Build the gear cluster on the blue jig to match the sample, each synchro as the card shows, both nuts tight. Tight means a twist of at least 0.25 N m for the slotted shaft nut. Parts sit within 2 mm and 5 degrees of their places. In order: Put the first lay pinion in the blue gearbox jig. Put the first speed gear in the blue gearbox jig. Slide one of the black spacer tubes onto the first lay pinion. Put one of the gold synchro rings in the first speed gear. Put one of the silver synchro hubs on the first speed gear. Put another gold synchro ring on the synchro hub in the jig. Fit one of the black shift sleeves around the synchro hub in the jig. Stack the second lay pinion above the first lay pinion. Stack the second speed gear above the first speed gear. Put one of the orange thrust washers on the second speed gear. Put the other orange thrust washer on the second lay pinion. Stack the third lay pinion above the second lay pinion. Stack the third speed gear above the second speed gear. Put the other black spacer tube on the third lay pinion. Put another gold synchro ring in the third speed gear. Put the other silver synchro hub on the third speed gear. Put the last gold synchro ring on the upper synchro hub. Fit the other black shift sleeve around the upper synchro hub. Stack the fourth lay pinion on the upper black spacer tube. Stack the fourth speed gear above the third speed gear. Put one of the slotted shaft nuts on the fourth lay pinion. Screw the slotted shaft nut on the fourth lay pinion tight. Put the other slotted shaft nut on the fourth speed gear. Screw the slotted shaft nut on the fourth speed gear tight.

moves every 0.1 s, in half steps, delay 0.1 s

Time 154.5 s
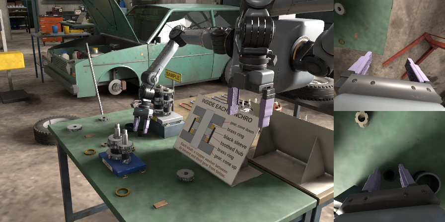C520 R465676646484594470411500545052e518552692 L550574435500600500555500417094e623497452

R500500500500500500460
R500500500500500500465
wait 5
R500482500
R500462500
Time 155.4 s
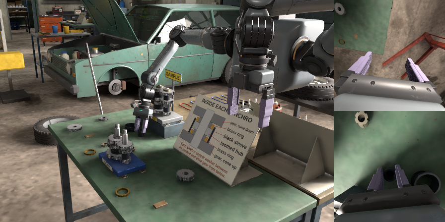C520 R465676646484594470411500546035e519552693 L550574435500600500555500417094e623497452

R499454498
R498456494
R496456478500498500500
R494454460
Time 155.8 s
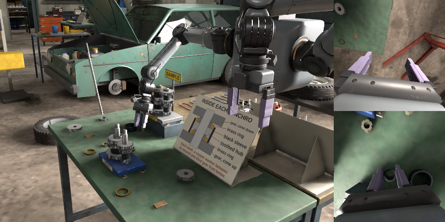C520 R465667645484594470411499546035e523550695 L550574435500600500555500417094e623497452

R491450441500496500500
R491446429500494500500
R490444421
R489444417499496498500
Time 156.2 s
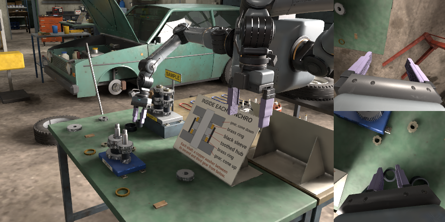C520 R464656634485594469410499543035e522549695 L550574435500600500555500417094e623497452

R489446417500494500500
R489446417500494500500
R488448415500494500500
R487450413500494500500
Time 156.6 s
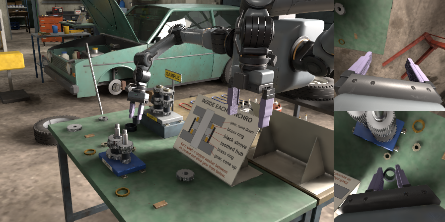C520 R461644615486594469408499540035e515551690 L550574435500600500555500417094e623497452

R489454412500496500500
R488458411500496500500e443498449
R488462409500494500500e443492442
R487466407500494500500
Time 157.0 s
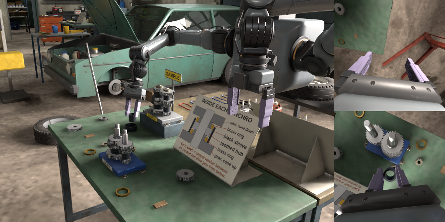C520 R459634596487594469407499536035e503551680 L550574435500600500555500417094e623497452

R489472406500496500500
R487478407500496500500
R486486411500494500500
R491492422
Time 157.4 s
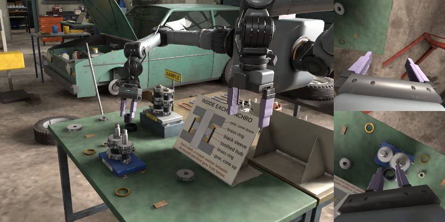C520 R456628575488594468406499533035e491550665 L550574435500600500555500417094e623497452

R493496441498496501500
R495498457
R496504478500498500500
R497506492
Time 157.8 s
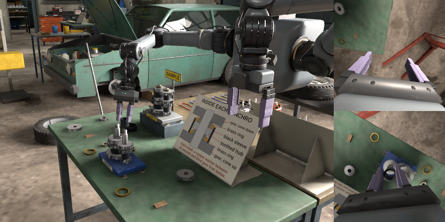C520 R455627562489594467405500530035e486550653 L550574435500600500555500417094e623497452

hold
R501502502
hold
hold
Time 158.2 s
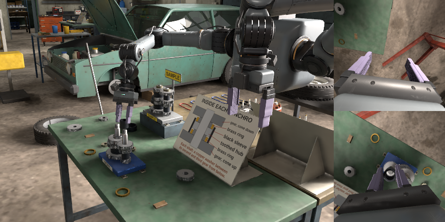C520 R454628561490594468404500529035e485551652 L550574435500600500555500417094e623497452

R501508502
R501518502
R501524502
R500524500
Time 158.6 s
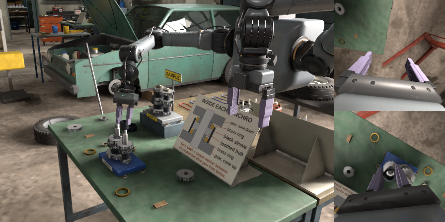C520 R454631561490594468404500529035e485552652 L550574435500600500555500417094e623497452

R500530500e499506496
R500540500e498506494
R500548500
R501552502500500500500
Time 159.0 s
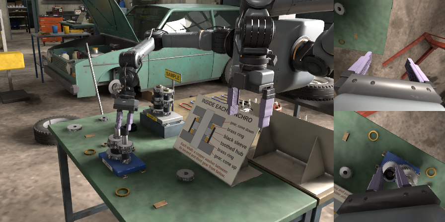C520 R454637561490594467404500529035e485553651 L550574435500600500555500417094e623497452

R501542502
R501528502
R500514500
hold
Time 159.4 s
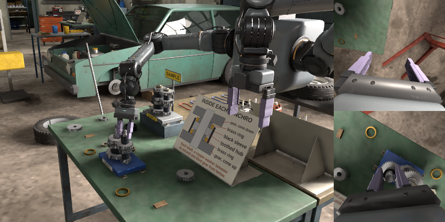C520 R455646561490594467404500529035e485557650 L550574435500600500555500417094e623497452

hold
R499500503500500500510
hold
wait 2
R500500500
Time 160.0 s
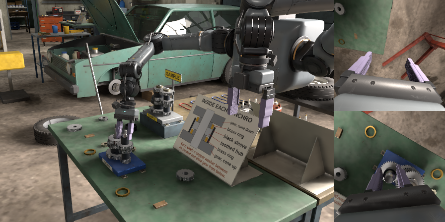C520 R454647561490594467404500529045e485557650 L550574435500600500555500417094e623497452

hold
R501490504
R505472513
R507452525498504501528
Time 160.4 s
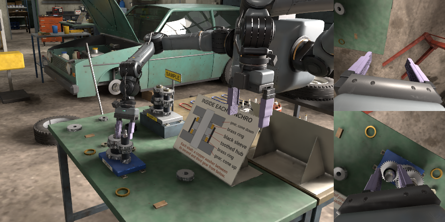C520 R455645562490594467404500529045e485557650 L550574435500600500555500417094e623497452

R508440533496510501500
R496440540494518502500
R474450544491524503500
R448466549491526503500
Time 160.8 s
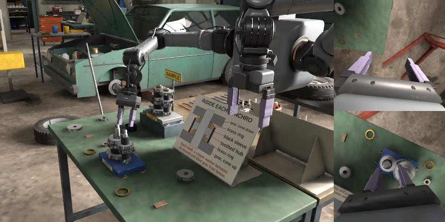C520 R454633570485593465408500539049e489553660 L550574435500600500555500417094e623497452

R424484554491528503500
R408498551489528506500
R403506549490528508500
R405516548492528507500
